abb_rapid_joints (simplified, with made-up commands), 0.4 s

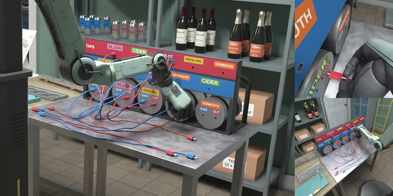R joints 18 15 82 -15 -71 88, 655 -206 48, 45 26 -85, -3 -95 -31, 0, tips 22 45 129, 24 72 129, 8 53 88, -13 48 79. Torso joints 758. Base. Camera -861 -985 558, 82 51 -25, 54 -84 7
MoveAbsJ [17.7,14.8,81.9,-14.7,-70.9,88.3], v10, fine, tool0;
g_MoveTo 0.0;
Set_thumb [21.7,44.6,128.8];
Set_index [24.2,72.1,128.9];
Set_middle [7.9,52.6,88.0];
Set_ring [-13.3,48.5,78.7];
Set_torso [758.2];
Set_base [0.0,0.0,0.0];

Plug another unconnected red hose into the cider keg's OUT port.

MoveAbsJ [18.2,14.1,83.8,-13.9,-70.7,86.5], v20, fine, tool0;
g_MoveTo 9.5;
Set_thumb [21.7,34.6,129.0];
Set_index [23.0,78.7,128.9];
Set_middle [7.9,52.7,88.2];
Set_ring [-13.3,48.5,78.4];
Set_base [0.4,0.0,0.1];
